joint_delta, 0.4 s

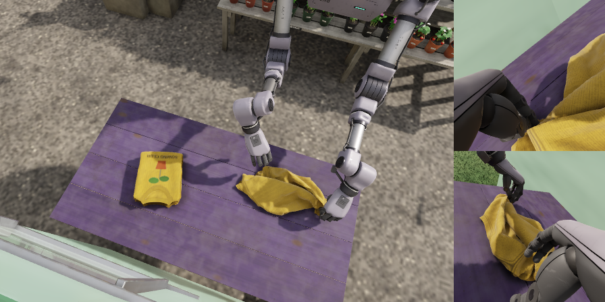R joints 25 -10 87 20 -87 -31, 569 -108 108, -11 13 -99, 77 64 0, 58, tips 15 10 124, 24 83 126, 5 83 125, -14 83 122, -36 84 110. L joints 36 -4 50 16 -42 -19, 698 178 29, 14 -13 -98, -96 24 -17, 0, tips 10 -52 120, 20 -39 121, 5 -57 129, -11 -51 122, -29 -52 110. Torso joints 510. Base. Camera 1053 -103 1138, -39 -13 -91, -33 94 1

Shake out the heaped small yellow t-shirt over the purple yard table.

R500500500500500500501t500499500i500500500m500500500r500500500l500500500 L500500500500500500561t506547503i504454503m500477497r498472499l494473500
